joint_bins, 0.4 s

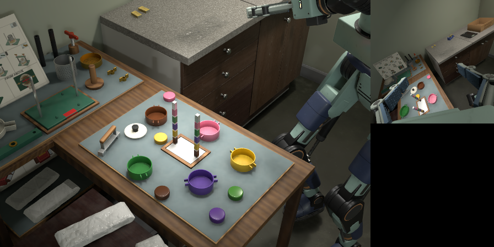R joints -9 15 24 126 -58 87 -29, 382 -53 444, 12 -87 -47, -99 -9 -8, 138. Torso joints 397. Base. Camera 1020 790 955, -32 -68 -65, -90 43 0

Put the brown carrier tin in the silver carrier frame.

128 128 128 128 128 128 128 255 128 142 88 151
